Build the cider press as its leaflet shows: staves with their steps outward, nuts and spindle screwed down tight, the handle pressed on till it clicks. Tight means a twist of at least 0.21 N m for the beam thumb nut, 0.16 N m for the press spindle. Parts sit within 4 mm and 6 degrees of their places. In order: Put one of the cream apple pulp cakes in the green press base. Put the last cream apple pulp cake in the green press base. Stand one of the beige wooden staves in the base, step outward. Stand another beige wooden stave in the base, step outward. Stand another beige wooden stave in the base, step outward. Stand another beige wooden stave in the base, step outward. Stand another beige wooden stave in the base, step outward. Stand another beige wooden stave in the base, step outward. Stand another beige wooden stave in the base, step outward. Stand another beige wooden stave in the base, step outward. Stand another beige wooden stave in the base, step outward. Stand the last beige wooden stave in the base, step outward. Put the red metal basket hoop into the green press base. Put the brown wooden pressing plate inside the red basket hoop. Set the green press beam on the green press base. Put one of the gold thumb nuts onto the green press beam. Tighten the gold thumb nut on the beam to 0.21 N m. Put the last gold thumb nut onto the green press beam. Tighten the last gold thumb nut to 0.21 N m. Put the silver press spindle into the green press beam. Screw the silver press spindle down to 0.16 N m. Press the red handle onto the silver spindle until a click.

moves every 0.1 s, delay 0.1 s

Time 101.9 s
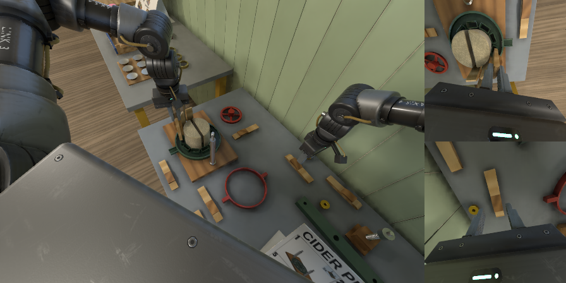C556 R592656334500600501411500454046e610551286 L468627362500600500402500479011e415531354

R500535498 L505508500
R500526500 L502510500
R499520500 L500513499
R499511500 L499516500e500514503
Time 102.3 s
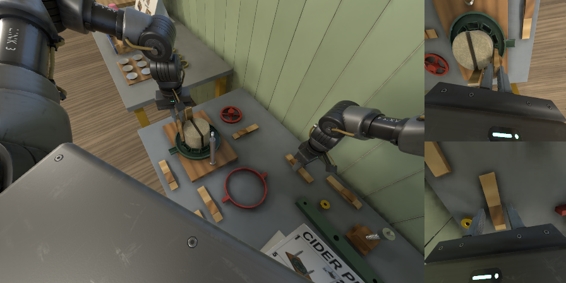C556 R592669333500600499411500454046e607562287 L470630363500600500402500480011e416532355

L500518500e501519504
L500513500e498516502
R501500500
L500501500
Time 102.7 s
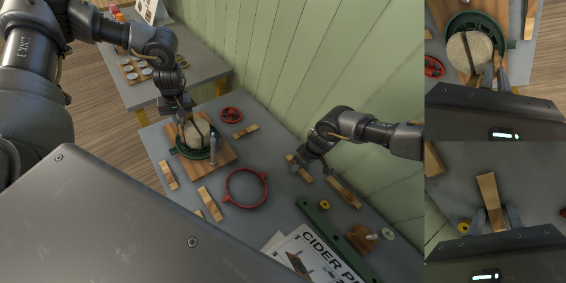C556 R592673333500600499411500454046e607565287 L470636363500600500402500480011e417538356

hold
hold
R500500500500500500460 L500501500500500500523
R500500500500500500460
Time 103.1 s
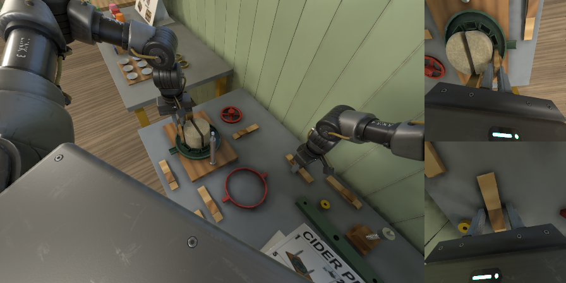C556 R592672333500600500411500454046e607564287 L470636363500600500402500480011e417538356

R500500500500500500460
R500500500500500500464
hold
hold
hold
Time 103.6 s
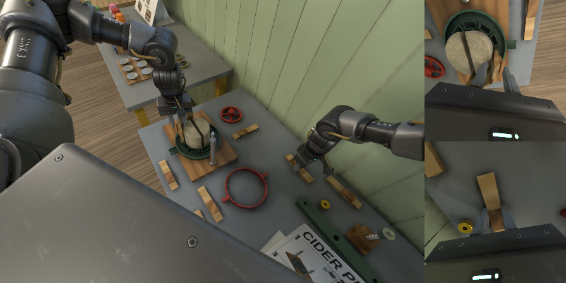C556 R592672333500600500411500454027e607564287 L470636363500600500402500480034e417538356

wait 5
R498484499501499501500 L502480500499501499500
R495470497502499502500 L506462498499503498500
R484461490507497507500 L523457493496511491500
R471465480511495512500 L542468484493519485500
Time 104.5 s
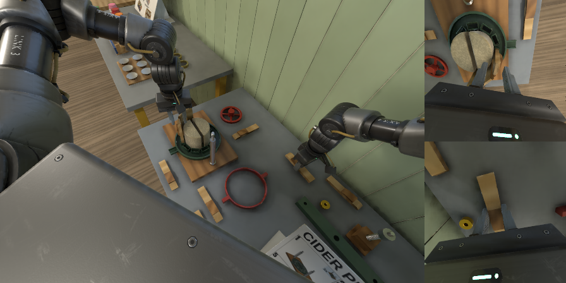C556 R591667332499600501412500453027e610560285 L471629362502600499402501482034e415535355

R459471474515494515500 L560482480491525481500e511499504
R454477471516494516500 L568493477491526480500e522506509
R452481468516495516500 L571501475491525480500e530511511
R453480467515495516500 L570502472492524480500
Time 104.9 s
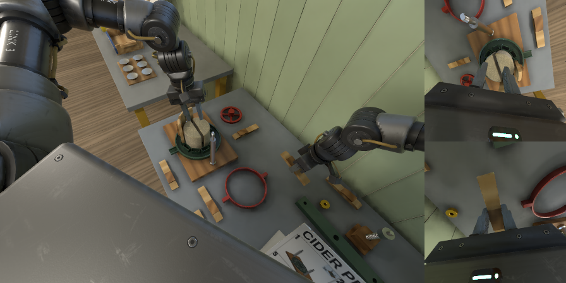C556 R578656324483597517416495447027e625555275 L490621356521597486403522509034e419534356

R454477466515495515500 L567502467491523480500
R455474466516495515500 L564501461490524480500
R456474464516496516500 L560501454489524480500
R460475467515496515500e519526467 L556500449489523480500e535526506
